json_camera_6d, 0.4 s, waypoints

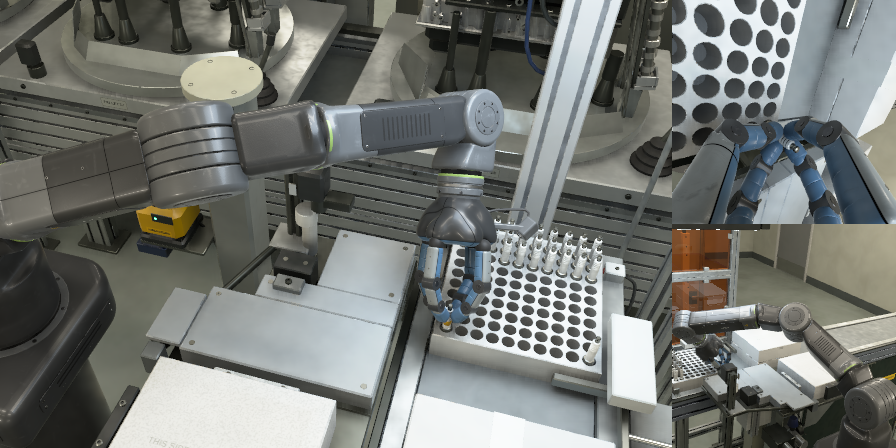R 148 114 880, -8 100 5, -69 -2 -72, 9, tips 0 -12 146, 11 -1 145, -1 12 145, -12 0 145. Camera 1568, 1 -72 -69
{"arm": {"position": [0.148, 0.114, 0.880], "rotation": [0.721, 0.088, -0.687, -0.688, -0.020, -0.725], "gripper": 0.009, "thumb": [0.000, -0.012, 0.146], "index": [0.011, -0.001, 0.145], "middle": [-0.001, 0.012, 0.145], "ring": [-0.012, 0.000, 0.145]}}

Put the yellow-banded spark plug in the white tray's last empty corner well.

{"arm": {"position": [0.148, 0.114, 0.880], "rotation": [0.721, 0.089, -0.687, -0.688, -0.020, -0.725], "gripper": 0.015, "thumb": [0.000, -0.016, 0.145], "index": [0.015, -0.001, 0.145], "middle": [-0.001, 0.016, 0.145], "ring": [-0.016, -0.001, 0.145]}}
